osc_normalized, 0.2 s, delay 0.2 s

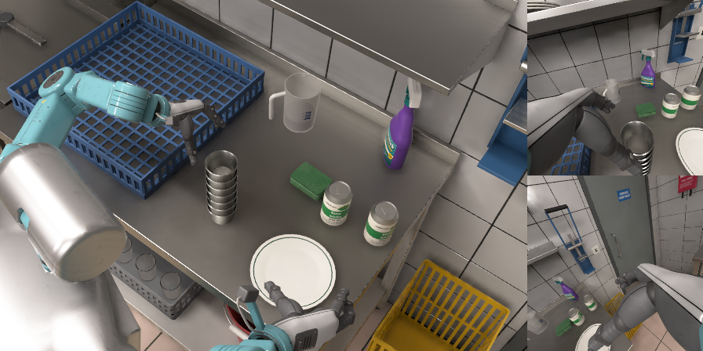R 382 -265 1292, 46 70 -54, 79 -60 -11, 96, tips 15 -12 123, 21 106 124, 4 106 125. L 466 202 1135, 25 -42 -87, -86 -51 0, 96, tips 15 12 123, 21 -106 124, 4 -106 125. Camera 55 -575 2162, 36 49 -79, 84 -54 4

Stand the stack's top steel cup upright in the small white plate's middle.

[0.000, 0.000, 0.000, 0.000, 0.000, 0.000, -1.00, 0.000, 0.000, 0.000, 0.000, 0.000, 0.000, 0.000, 0.000, 0.000, 0.045, -0.069, -0.147, 0.001, 0.000, -0.007, -0.95, 0.000, -0.012, 0.003, 0.000, 0.016, 0.003, 0.000, 0.016, 0.000]
